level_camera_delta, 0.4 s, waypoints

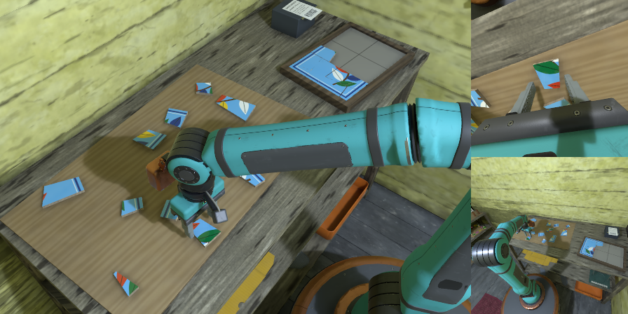R -73 813 507, 0 100 0, -68 0 -73, 58. Camera 856, 0 76 65, 100 0 0

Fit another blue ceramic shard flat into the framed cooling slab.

R500518500
